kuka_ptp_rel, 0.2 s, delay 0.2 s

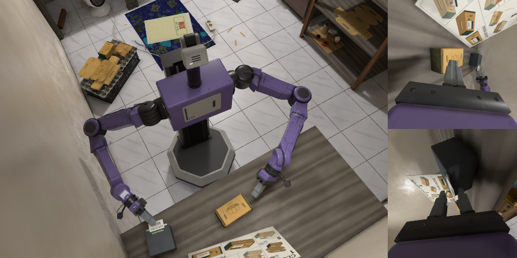R joints 117 113 46 114 140 23 16, 502 -423 82, 86 43 -30, -33 2 -94, 29. L joints 76 51 100 102 87 45 37, 584 64 126, 37 -73 -57, -6 -64 77, 0. Torso joints 689. Base. Camera 816 -237 1480, -43 11 -89, 38 92 -7

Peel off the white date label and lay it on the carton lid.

R: PTP_REL {A1 0.06, A2 -0.08, A3 -0.11, A4 -0.04, A5 0.10, A6 -0.07, A7 -0.06}
L: PTP_REL {A1 -0.01, A2 -0.03, A3 0.00, A4 -0.06, A5 0.03, A6 0.01, A7 -0.05}
